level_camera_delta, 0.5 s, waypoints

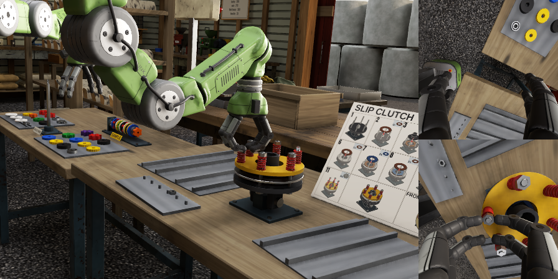R 102 274 1098, 1 100 -1, 94 0 33, 16, tips 18 -16 131, 18 17 131, -18 13 130, -18 -13 130. L -427 214 1585, 0 100 0, 46 -1 89, 126, tips 19 74 147, 18 -74 147, -18 -74 146, -18 74 147. Base. Camera 1250, 1 22 98, 100 -6 0

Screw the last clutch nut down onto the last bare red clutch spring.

R500470505500456500512t500494500i500506500m500508500r500492500 L500500500t500499501i500501500m500500500r500501499 B500500500
